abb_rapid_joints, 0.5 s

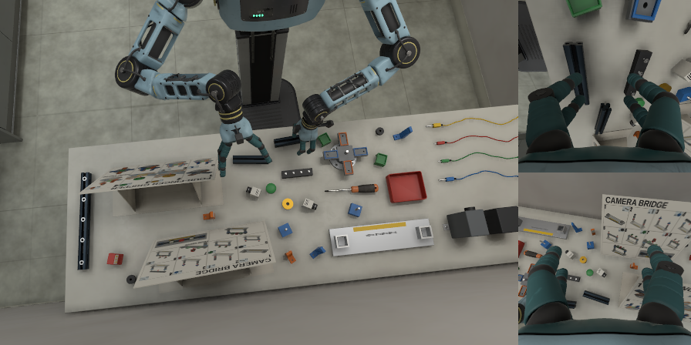R joints 53 45 -47 125 40 -88 140, 540 -151 391, 70 11 -71, 15 -99 0, 112, tips 19 -66 131, 19 66 131, -19 66 131, -19 -66 131. L joints 50 35 -85 105 45 -71 -104, 415 73 91, 18 -11 -98, 98 5 18, 59, tips 19 38 131, 19 -38 131, -19 -38 131, -19 38 131. Torso joints 841. Base. Camera 795 -156 1315, -23 4 -97, 15 99 1
T_ROB_R: MoveAbsJ [53.3,45.5,-46.8,124.9,39.7,-88.3,139.7], vmax, fine, tool0;
T_ROB_R: g_MoveTo 111.7;
T_ROB_R: Set_thumb [18.6,-65.9,131.1];
T_ROB_R: Set_index [18.6,65.9,131.1];
T_ROB_R: Set_middle [-18.6,66.0,131.1];
T_ROB_R: Set_ring [-18.6,-65.9,131.1];
T_ROB_L: MoveAbsJ [49.6,35.4,-85.4,104.7,44.8,-70.8,-104.5], vmax, fine, tool0;
T_ROB_L: g_MoveTo 59.4;
T_ROB_L: Set_thumb [18.6,38.0,131.2];
T_ROB_L: Set_index [18.6,-37.6,131.4];
T_ROB_L: Set_middle [-18.6,-37.6,131.4];
T_ROB_L: Set_ring [-18.6,37.7,131.4];
Set_torso [841.0];
Set_base [0.0,0.0,0.0];

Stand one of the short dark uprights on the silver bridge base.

T_ROB_R: MoveAbsJ [53.4,45.5,-46.8,124.8,39.7,-88.3,139.6], vmax, fine, tool0;
T_ROB_R: Set_thumb [18.6,-65.8,131.2];
T_ROB_R: Set_index [18.6,65.7,131.2];
T_ROB_R: Set_middle [-18.6,65.7,131.2];
T_ROB_R: Set_ring [-18.6,-65.7,131.2];
T_ROB_L: MoveAbsJ [45.6,37.5,-88.3,110.2,38.8,-70.7,-99.0], vmax, fine, tool0;
T_ROB_L: g_MoveTo 59.8;
T_ROB_L: Set_thumb [18.6,38.2,131.3];
T_ROB_L: Set_index [18.6,-38.3,131.4];
T_ROB_L: Set_middle [-18.6,-38.4,131.4];
T_ROB_L: Set_ring [-18.6,37.6,131.4];
